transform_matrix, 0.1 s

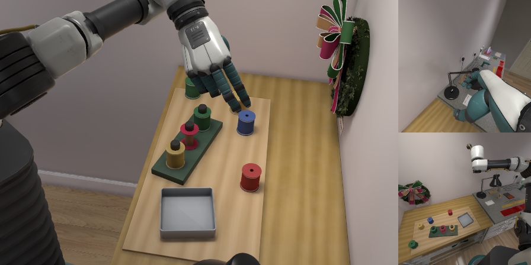R 323 -598 1460, 29 -41 -87, -67 -74 12, 58, tips 15 10 124, 24 82 126, 6 84 125, -10 40 66, -22 39 59. Base. Camera -198 -976 1945, 55 49 -67, 69 -73 3
matrix: 0.688 -0.666 0.289 0.323 -0.542 -0.736 -0.406 -0.598 0.483 0.123 -0.867 1.460; gripper: 0.058; thumb: 0.015 0.010 0.124; index: 0.024 0.082 0.126; middle: 0.006 0.084 0.125; ring: -0.010 0.040 0.066; little: -0.022 0.039 0.059
base: 0.000 0.000 0.000

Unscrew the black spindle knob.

matrix: 0.771 -0.583 0.257 0.328 -0.497 -0.803 -0.328 -0.587 0.398 0.125 -0.909 1.405; gripper: 0.038; thumb: 0.016 0.030 0.122; index: 0.023 0.074 0.125; middle: 0.006 0.076 0.124; ring: -0.010 0.041 0.064; little: -0.021 0.039 0.057
